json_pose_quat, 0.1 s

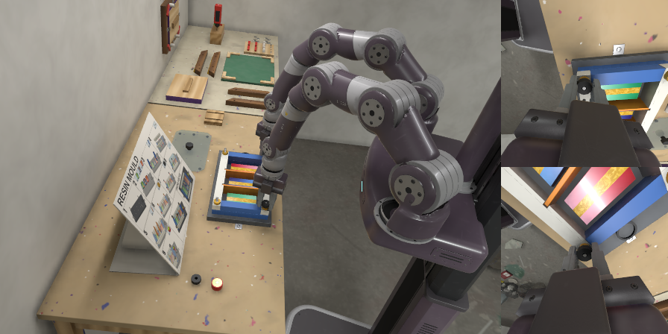R 467 -296 81, 0 0 -100, 95 -30 0, 27. L 396 -40 81, 0 1 -100, 100 0 0, 27. Base. Camera 253 839 922, 18 -76 -62, -94 -31 11
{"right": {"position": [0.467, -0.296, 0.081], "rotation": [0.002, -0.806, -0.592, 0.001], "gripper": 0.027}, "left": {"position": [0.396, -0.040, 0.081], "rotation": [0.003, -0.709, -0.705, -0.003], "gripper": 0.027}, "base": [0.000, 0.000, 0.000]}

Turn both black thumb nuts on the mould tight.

{"right": {"position": [0.468, -0.296, 0.081], "rotation": [0.003, -0.898, -0.439, 0.000], "gripper": 0.022}, "left": {"rotation": [0.004, -0.823, -0.568, -0.003], "gripper": 0.022}}
